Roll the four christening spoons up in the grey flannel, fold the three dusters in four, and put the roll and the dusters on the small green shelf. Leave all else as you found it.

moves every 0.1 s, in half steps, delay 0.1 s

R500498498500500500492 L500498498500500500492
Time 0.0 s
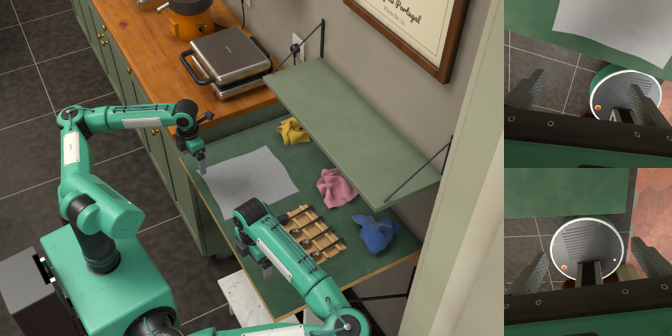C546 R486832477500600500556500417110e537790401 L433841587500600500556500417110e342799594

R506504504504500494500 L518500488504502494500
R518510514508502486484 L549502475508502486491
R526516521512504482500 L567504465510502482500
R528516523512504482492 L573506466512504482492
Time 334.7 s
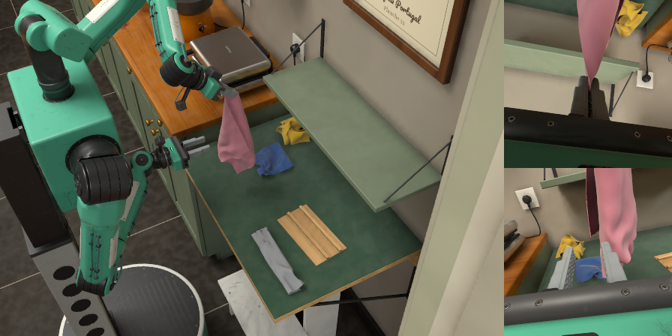C546 R448818585591503541541500409035e371841477 L474766585567567533455500590002e412706652

R506494516498512506500e507502542
R500498508e532508513
Re548512497
R504498500500502502497e542508505
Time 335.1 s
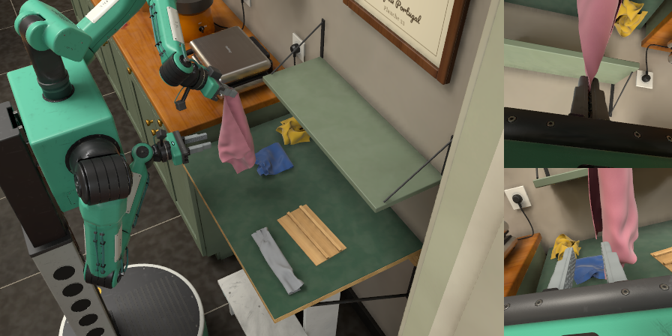C546 R449818588593506535535500406035e375842483 L474766585567567533455501590002e412706652

R512498508500510504500e515502532
R512496514500512506500e503498546
R504496510498508504500e523502527
Re546506505
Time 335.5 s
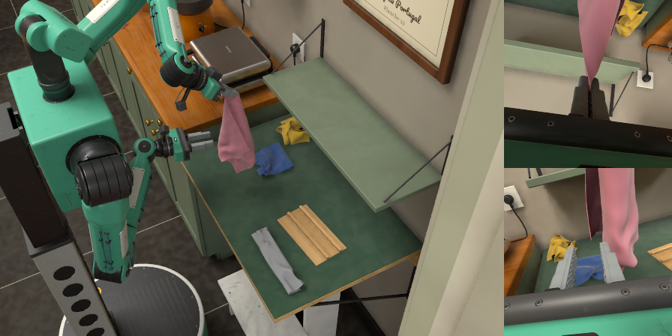C546 R451817590595509529529501404032e380843488 L474766585567567533455500590002e412706652

R500500498e550508499
R510500502500506502500e530502519
R518498508498514506500e505496542
R522496512498512504500
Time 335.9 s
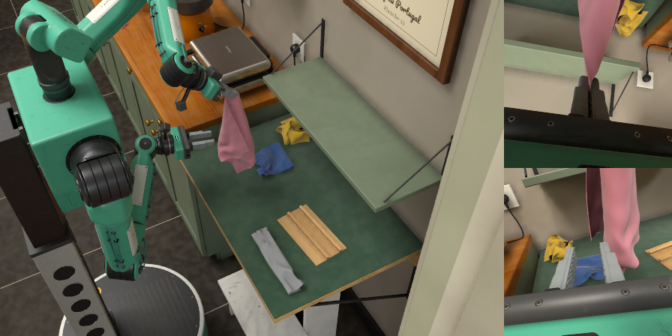C546 R453817591596511525525500403032e388844490 L474766584567567533455500590002e412706652

R522498512
R524500511
R528500507
R530500507
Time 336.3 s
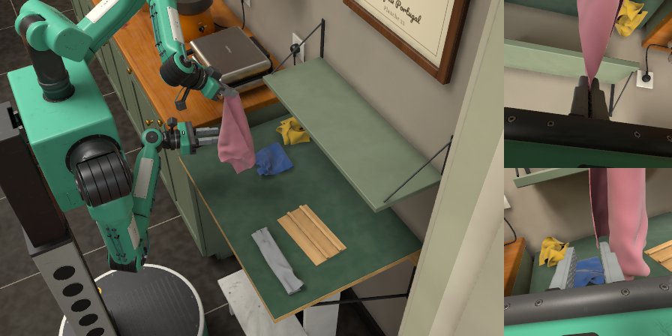C546 R458817594597512521521500402032e389843496 L474766585567567533455501590002e412706652

R530502507
R532504505
R532504505
R534504501
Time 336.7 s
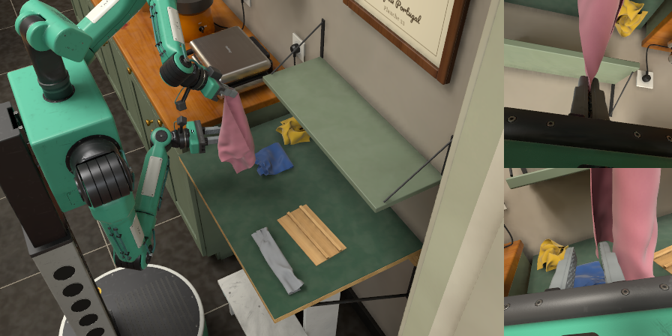C546 R466818596597512521522500402032e393843498 L474766585567567533455500590002e412706652

R534506499
R522504498
hold
L498498498
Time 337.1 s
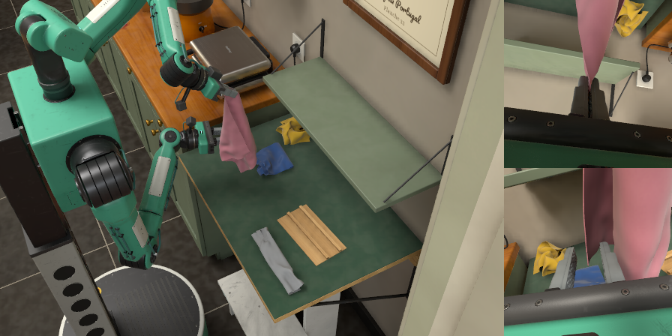C546 R472819596597512521522500402032e397843499 L474766585567567533455500590002e412706652

hold
hold
hold
hold
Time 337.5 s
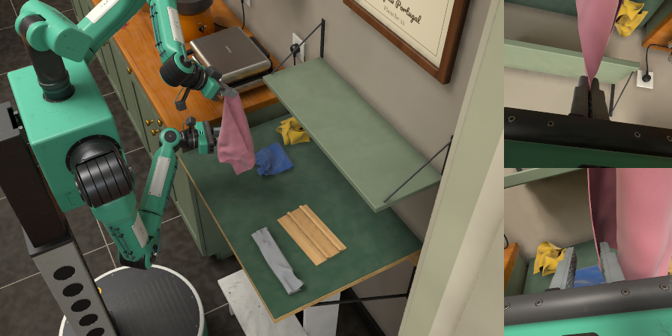C546 R471819596597512521522500402032e397843499 L474766585567567533455500590002e412706652

hold
hold
hold
hold
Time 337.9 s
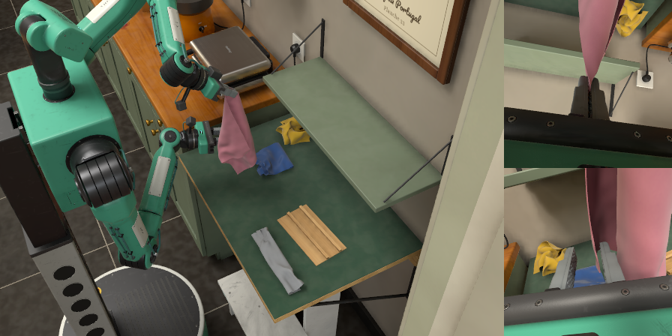C546 R471819596597512521522500402032e397843499 L474766585567567533455500590002e412706652

hold
hold
hold
hold
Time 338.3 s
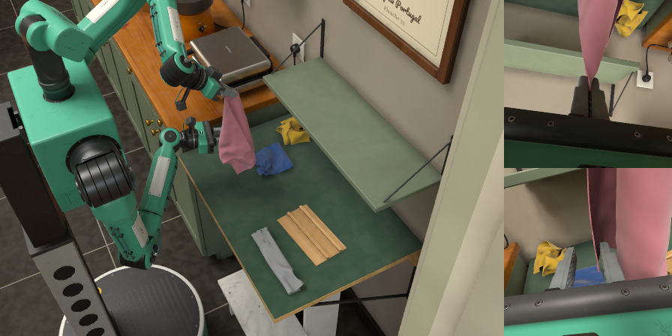C546 R471819596597512521522500402032e397843499 L474766585567567533455500590002e412706652

hold
hold
hold
hold
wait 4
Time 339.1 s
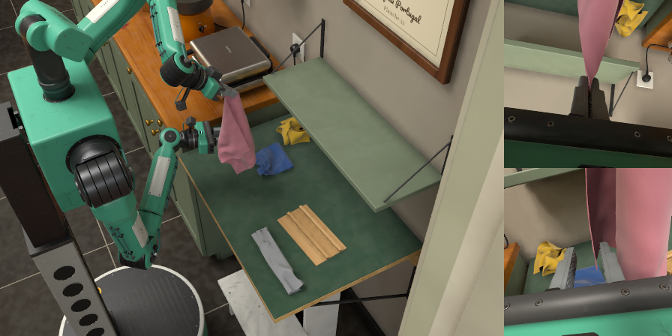C546 R471819596597512521522500402032e397843499 L474766585567567533455500590002e412706652

hold
hold
hold
hold
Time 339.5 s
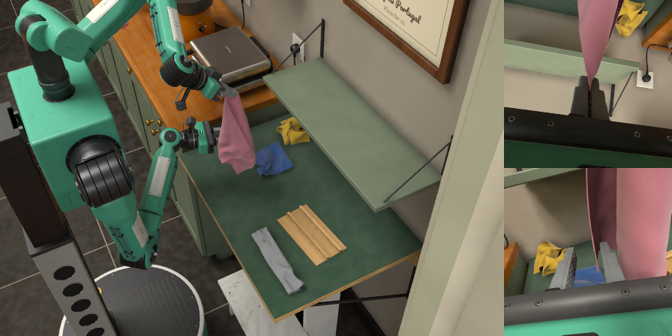C546 R471819596597512521522500402032e397843499 L474766585567567533455500590002e412706652

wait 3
R500498496500500500488
R502498494500500500478
R502498494
R500498494500500500490
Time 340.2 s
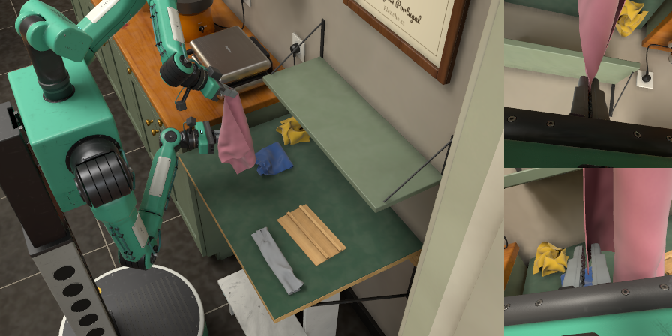C546 R472819595597512521522500402009e397843499 L474766585567567533455500590002e412706652

R500500492
hold
R500498496
hold
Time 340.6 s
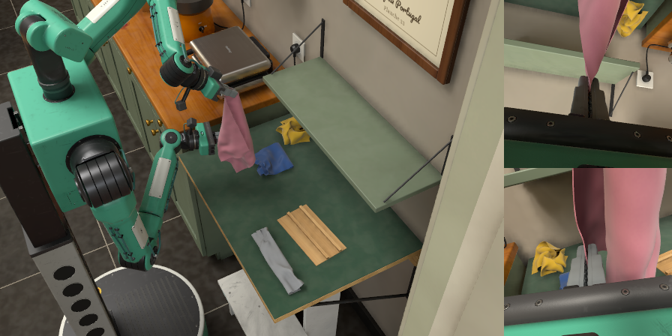C546 R472820594597512522522500402002e397843498 L474766585567567533455500590002e412706652

hold
hold
hold
R498498496
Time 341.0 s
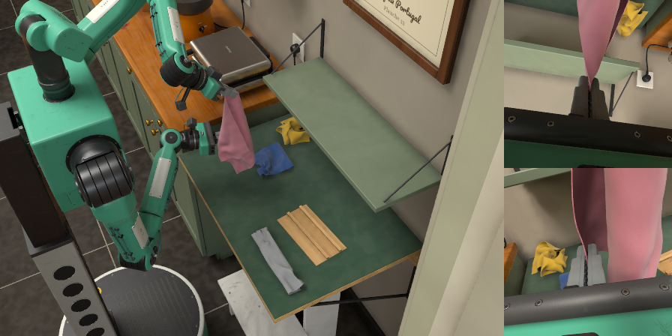C546 R472819594597512521522500402002e397843498 L474766585567567533455500590002e412706652

hold
hold
hold
hold
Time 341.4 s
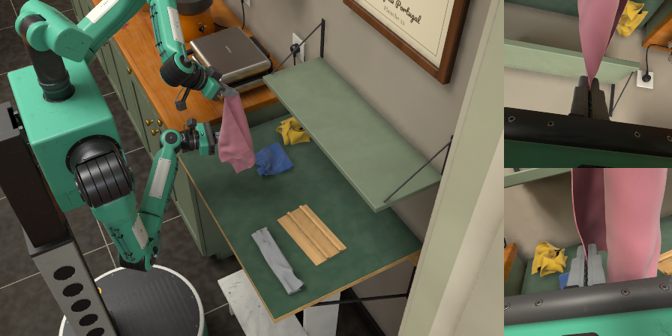C546 R472819594597512521522500402002e397843498 L474766585567567533455500590002e412706652

hold
hold
hold
R500498494502486500500 L496500502500506500500
R502498490502472498500 L492500504500510500500
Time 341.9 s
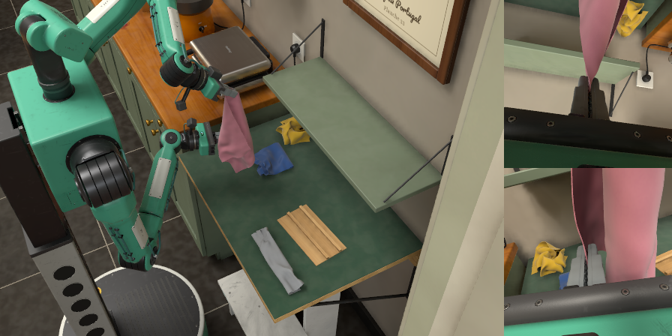C546 R472819594597512523523500403002e397843498 L474766585567567532456500590002e412706652

R502498488502468496500e544506429 L492502504500512498500
R502498486504468496500 L494502504500512498500
R502498486504468496500 L492502506500512500500
R500498486502468496500 L492502506500512498500
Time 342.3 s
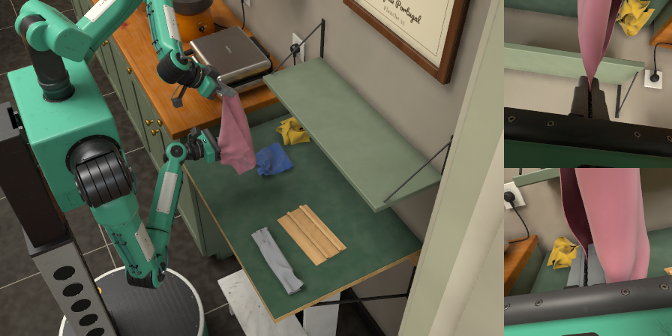C546 R473819592589510545545501411002e405844483 L472767586570566526464501593002e409707657

R500498486502468496500 L492504506500512498500
R500498486502468498500 L492504504500512498500
R500498486502468498500 L492502502502512500500
R500498484502468496500 L492504504502512500500
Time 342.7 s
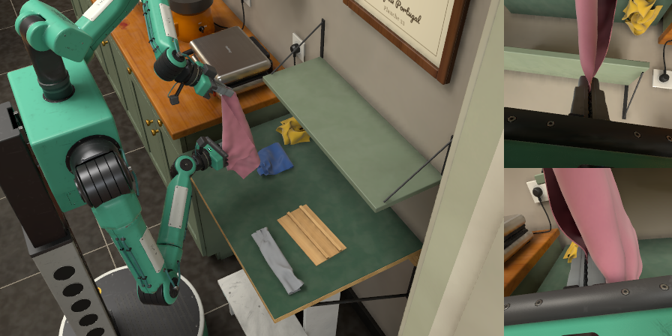C546 R474819589575507565565501424002e416842467 L471768588573565520473501596002e405709662

R500498482502466496500 L494504504500512498500
R500498482502466498500 L494504504500512498500
R500498484502468498500 L492504502500512498500
R500498484502468496500 L492504502500512498500
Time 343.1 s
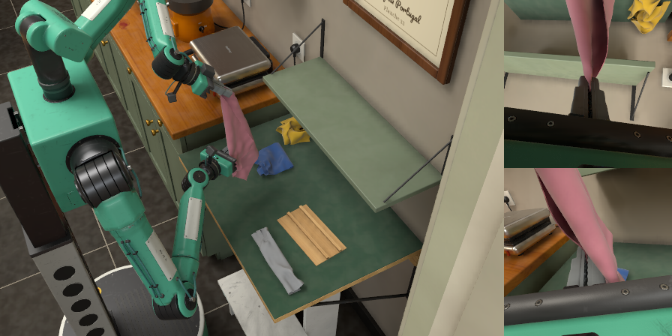C546 R474819585557505582582501443002e430835452 L470769589575565514481500598002e401710666

R500498482498466498500 L492506502500514498500
R500498480494466500500e593424446 L492506502500518496500
R500496478494468500500e595414452 L494506502498520496500
R500496478494468500500e587410460 L494504500498520496500
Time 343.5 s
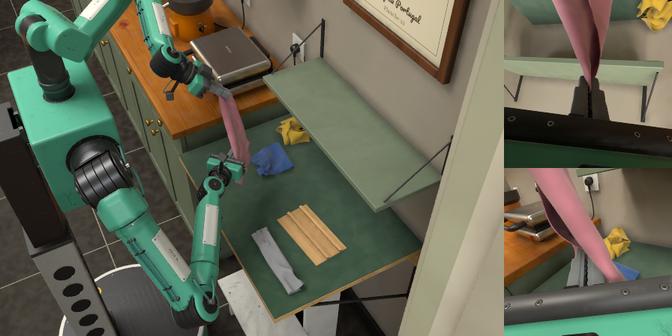C546 R475819581536506593593499464002e446822439 L469771589577563505493501600002e396713670

R501496476492468500500e579408464 L492504500500520496500
R501494476492468500500 L492506500500518496500
R501492474492468500500 L492508500498518496500
R501494474492466500500 L492508500498520496500
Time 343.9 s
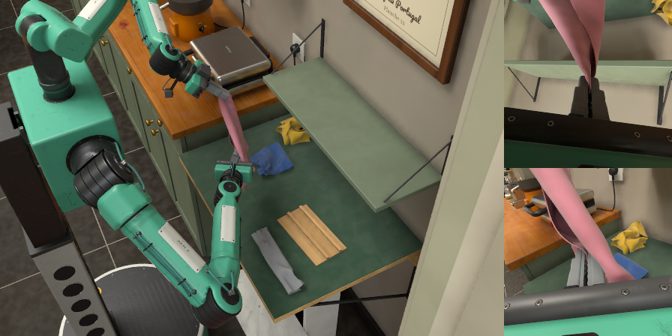C546 R475818576513511598599498487002e462803431 L468772589579561494508501600002e390717676

R499494474492468500500 L494506502500520494500
R499492474492468500500e526448489 L492508502500518494500
R499492474492468502500e516466492 L492510500498518496500
R501494474492468500500e512476498 L492510500498520496500
